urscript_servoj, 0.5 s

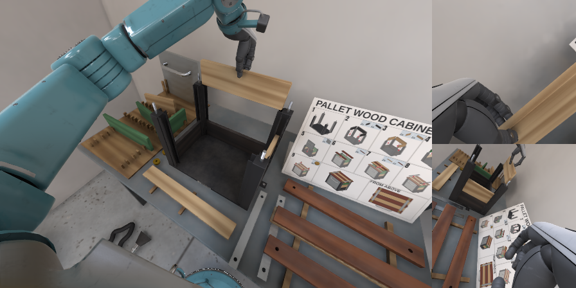R joints 88 95 -53 90 120 -90 -48, 399 -499 339, 0 0 -100, 64 76 0, 19, tips 17 23 106, 17 71 107, 6 44 74. L joints 102 24 -66 78 61 -86 39, 650 119 341, 1 0 -100, -99 17 -1, 9, tips 14 -34 124, 23 -57 125, 6 -59 125. Torso joints 235. Base. Head 20 49. Camera 172 27 558, 62 23 -75, 35 -94 0
servoj([1.5361, 1.6526, -0.9329, 1.5728, 2.1008, -1.5640, -0.8332]) # right
rq_move(204) # right
set_thumb([0.017, 0.023, 0.106]) # right
set_index([0.017, 0.071, 0.107]) # right
set_middle([0.006, 0.044, 0.074]) # right
servoj([1.7846, 0.4216, -1.1500, 1.3658, 1.0659, -1.4965, 0.6810]) # left
rq_move(232) # left
set_thumb([0.014, -0.034, 0.124]) # left
set_index([0.023, -0.057, 0.125]) # left
set_middle([0.006, -0.059, 0.125]) # left
set_torso([0.235])
set_base([0.000, 0.000, 0.0000])
set_head([0.3531, 0.8502])

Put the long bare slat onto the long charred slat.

rq_move(202) # right
set_thumb([0.016, 0.023, 0.106]) # right
set_index([0.017, 0.071, 0.108]) # right
servoj([1.7651, 0.4283, -1.1540, 1.3811, 1.0545, -1.4844, 0.6899]) # left
rq_move(255) # left
set_thumb([0.017, -0.055, 0.116]) # left
set_index([0.022, -0.046, 0.122]) # left
set_middle([0.006, -0.051, 0.121]) # left
set_head([0.3512, 0.8506])
